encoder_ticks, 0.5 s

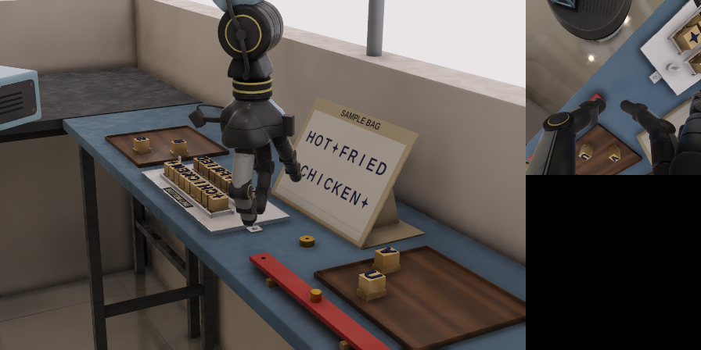R joints 58 34 -7 128 12 19 -86, 282 -455 90, 1 -1 -100, 98 19 1, 24, tips 0 -25 176, 30 125 157, 0 22 178, -30 125 157. Torso joints 556. Camera -701 -1039 535, 82 47 -33, 50 -87 0
2713,2431,1973,3499,2188,2259,1066,24,0,-25,176,30,125,157,0,22,178,-30,125,157,556

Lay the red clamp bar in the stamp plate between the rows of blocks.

2904,2491,2023,3346,2089,2351,791,24,0,-25,176,30,125,157,0,23,178,-30,125,157,556
